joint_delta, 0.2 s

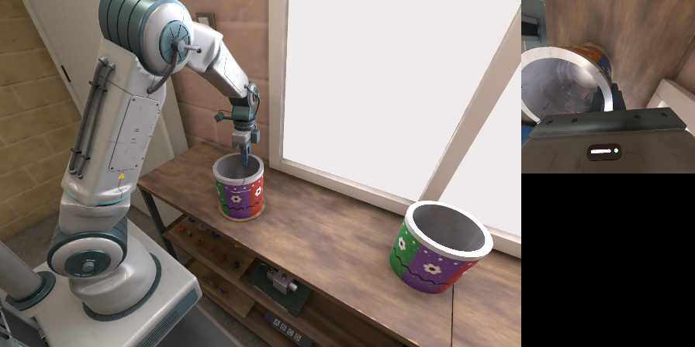R joints 28 27 39 107 -21 56 -91, 523 14 140, -5 -2 -100, 93 36 -5, 13. Torso joints 462. Camera 35 -432 579, 63 50 -60, 61 -80 -2

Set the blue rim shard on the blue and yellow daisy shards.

R501499500502500499500525
